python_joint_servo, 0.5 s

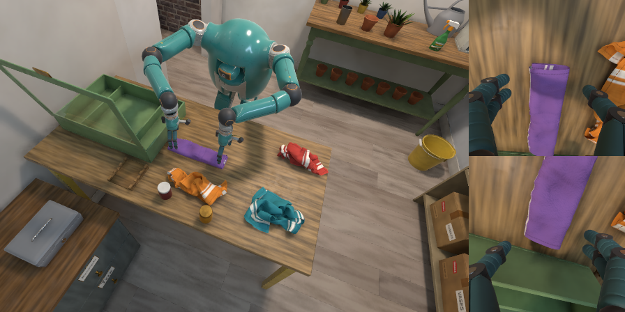R joints 107 42 -75 69 92 -88 28, 603 -99 83, 0 1 -100, 93 37 0, 103, tips 0 -61 146, 12 60 147, -12 60 146. L joints 109 52 -83 78 -82 84 53, 588 152 90, 0 0 -100, 100 6 0, 104, tips 0 61 146, 12 -60 147, -12 -60 147. Torso joints 416. Base. Camera 1237 367 1021, -56 -14 -81, -36 93 9
right.servo_j([1.864, 0.732, -1.314, 1.203, 1.613, -1.532, 0.491])
right.gripper.move(0.103)
right.move_thumb(0.000, -0.061, 0.146)
right.move_index(0.012, 0.060, 0.147)
right.move_middle(-0.012, 0.060, 0.146)
left.servo_j([1.911, 0.905, -1.441, 1.360, -1.438, 1.461, 0.925])
left.gripper.move(0.104)
left.move_thumb(0.000, 0.061, 0.146)
left.move_index(0.012, -0.060, 0.147)
left.move_middle(-0.012, -0.060, 0.147)
torso.move(0.416)
base.move(0.000, 0.000, 0.000)

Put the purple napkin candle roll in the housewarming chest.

right.servo_j([1.858, 0.743, -1.336, 1.200, 1.620, -1.516, 0.768])
right.gripper.move(0.104)
right.move_middle(-0.012, 0.060, 0.147)
left.servo_j([1.899, 0.882, -1.447, 1.347, -1.448, 1.444, 0.930])
